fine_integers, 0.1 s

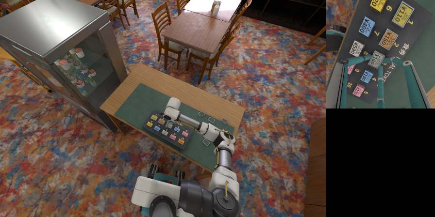R 498 59 52, -4 3 -100, 95 -29 -5, 31, tips 0 -38 201, 11 6 200, -12 7 200. Base. Camera 49 10 1127, 47 11 -88, 23 -97 0
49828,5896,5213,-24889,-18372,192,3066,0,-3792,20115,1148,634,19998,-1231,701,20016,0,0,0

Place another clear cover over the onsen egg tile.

49790,5908,5145,-24886,-18378,185,3447,0,-4792,20115,1748,934,19998,-1831,1001,20016,3,8,-1
